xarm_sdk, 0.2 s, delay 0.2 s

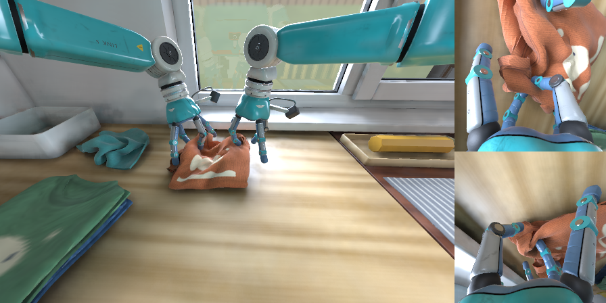R 541 -51 38, 2 11 -99, -35 93 10, 31, tips 0 -22 123, 92 0 113, 0 22 123, -96 0 109. L 530 82 28, -18 -29 -94, -50 -80 34, 5, tips 0 11 121, 77 0 122, 0 -7 119, -76 0 122. Base. Head 0 35. Camera 165 0 268, 82 0 -58, 0 -100 0
right.set_servo_cartesian([541.2, -50.9, 38.3, 174.2, 3.2, -159.8])
right.set_gripper_position(208)
right.move_thumb(0.0, -22.4, 122.9)
right.move_index(91.6, 0.0, 112.5)
right.move_middle(0.0, 21.9, 122.7)
right.move_ring(-95.7, 0.0, 108.5)
left.set_servo_cartesian([530.0, 82.1, 28.3, 160.0, 0.2, -32.2])
left.set_gripper_position(34)
left.move_thumb(0.0, 11.0, 121.1)
left.move_index(76.9, 0.0, 121.6)
left.move_middle(0.0, -7.4, 118.8)
left.move_ring(-75.5, 0.0, 122.0)
base.move(0.0, 0.0, 0.0)
head.move(0.1, 35.1)

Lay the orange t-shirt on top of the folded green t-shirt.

right.set_servo_cartesian([543.3, -53.2, 38.4, 175.4, 0.2, -158.2])
right.set_gripper_position(369)
right.move_thumb(0.0, -34.1, 122.9)
right.move_index(96.0, 0.0, 108.2)
right.move_middle(0.0, 34.1, 122.7)
right.move_ring(-96.1, 0.0, 108.2)
left.set_servo_cartesian([530.0, 82.1, 28.0, 160.0, 0.2, -32.2])
left.set_gripper_position(0)
left.move_thumb(0.0, -5.5, 109.6)
left.move_index(77.3, 0.0, 121.4)
left.move_middle(0.0, 13.4, 103.7)
left.move_ring(-75.7, 0.0, 121.6)
base.move(0.1, 0.0, 0.0)
head.move(0.1, 35.2)
